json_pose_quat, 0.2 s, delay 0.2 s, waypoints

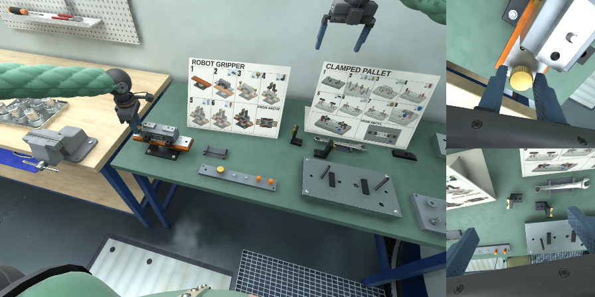R 874 -249 1250, 0 0 -100, 0 -100 0, 110. L 697 449 955, 0 -1 -100, -98 -18 0, 33. Base. Head 8 49. Camera 142 14 1551, 64 10 -76, 15 -99 0
{"right": {"position": [0.874, -0.249, 1.250], "rotation": [0.001, 1.000, 0.000, 0.000], "gripper": 0.110}, "left": {"position": [0.697, 0.449, 0.955], "rotation": [0.002, 0.767, -0.642, 0.002], "gripper": 0.033}, "base": [0.000, 0.000, 0.000], "head": [0.148, 0.861]}

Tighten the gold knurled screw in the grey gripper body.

{"right": {"position": [0.874, -0.250, 1.248]}, "left": {"position": [0.696, 0.449, 0.953], "rotation": [0.004, 0.963, -0.268, -0.001]}, "head": [0.148, 0.860]}
